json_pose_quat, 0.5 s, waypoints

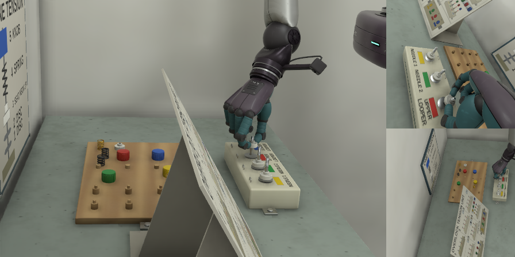R 346 -1 47, 0 0 -100, 64 77 0, 7, tips 18 31 107, 19 62 108, 7 45 63, -10 42 56, -22 42 51. Base. Camera 511 1062 423, -4 -95 -30, -100 3 5
{"arm": {"position": [0.346, -0.001, 0.047], "rotation": [0.000, 0.338, 0.941, 0.002], "gripper": 0.007, "thumb": [0.018, 0.031, 0.107], "index": [0.019, 0.062, 0.108], "middle": [0.007, 0.045, 0.063], "ring": [-0.010, 0.042, 0.056], "little": [-0.022, 0.042, 0.051]}, "base": [0.000, 0.000, 0.000]}

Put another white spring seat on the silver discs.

{"arm": {"position": [0.346, -0.001, 0.033], "gripper": 0.000, "thumb": [0.018, 0.038, 0.103], "index": [0.020, 0.053, 0.104], "ring": [-0.010, 0.041, 0.057], "little": [-0.021, 0.041, 0.051]}}
